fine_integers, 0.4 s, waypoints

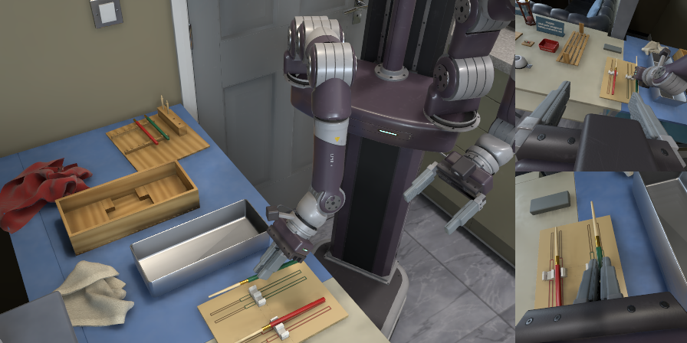R 538 -53 76, 61 -35 -71, -51 -86 -1, 8. L 383 232 276, 79 -39 -47, -44 -90 2, 94. Base. Camera 1156 295 971, -66 -38 -65, -50 86 0
53762,-5325,7574,26414,-7250,10915,770,38318,23249,27578,24382,-5470,14591,9400,0,0,0

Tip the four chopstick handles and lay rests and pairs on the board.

53638,-5266,5589,26474,-7184,10925,0,38293,23187,27594,24368,-5491,14611,9400,-46,0,0
